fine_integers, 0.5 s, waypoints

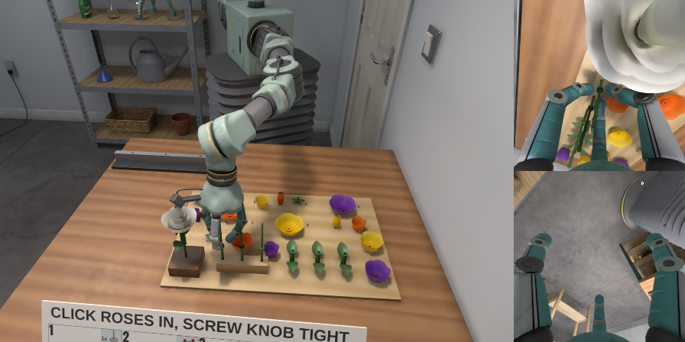R 348 -399 343, 0 0 -100, 0 100 0, 142, tips 0 -82 147, 71 41 147, -71 41 147. L 385 776 105, 10 9 -99, 50 -87 -3, 20, tips 0 18 147, 15 -9 147, -16 -9 147. Base. Camera 492 1307 672, -28 -76 -58, -94 34 0
34827,-39885,34350,-4,-31403,-21,14210,0,-8181,14668,7069,4080,14675,-7070,4080,14674,38485,77585,10517,-29709,-7928,-1782,1998,0,1819,14660,1547,-907,14683,-1550,-886,14652,0,0,0

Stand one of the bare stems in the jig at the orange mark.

34815,-39882,34351,-2,-31415,-29,14210,0,-8180,14669,7068,4079,14675,-7068,4079,14675,38473,77647,10516,-29716,-7937,-1796,1006,0,1319,14660,1047,-606,14683,-1150,-686,14652,1,-1,-1
